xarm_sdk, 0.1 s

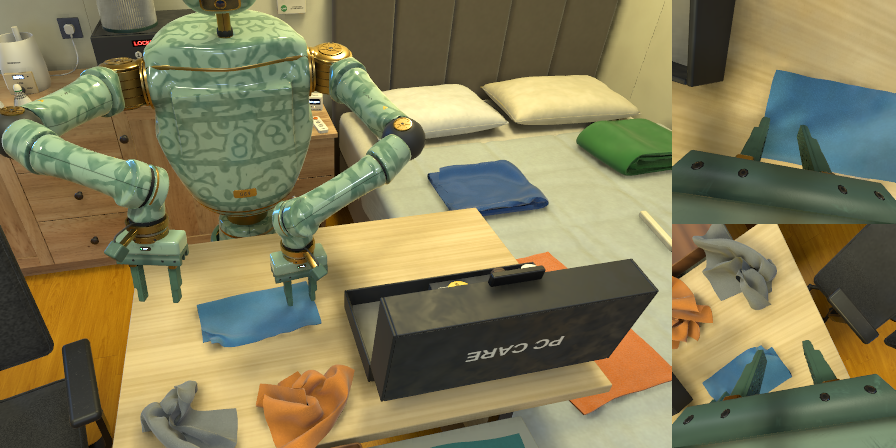R 580 -176 161, 17 -4 -98, -27 -96 0, 51. L 499 88 22, 1 0 -100, 11 -99 0, 39. Base. Camera 1301 -11 811, -79 17 -59, 21 98 0
right.set_servo_cartesian([579.7, -176.1, 160.9, -179.7, -10.1, -15.4])
right.set_gripper_position(393)
left.set_servo_cartesian([499.4, 88.2, 22.1, -179.9, -0.6, 6.1])
left.set_gripper_position(304)
base.move(0.0, 0.0, 0.0)

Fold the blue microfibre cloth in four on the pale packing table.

right.set_servo_cartesian([579.7, -176.0, 160.9, -179.8, -10.1, -15.4])
left.set_servo_cartesian([498.9, 88.0, 19.6, -179.9, -0.6, 6.1])
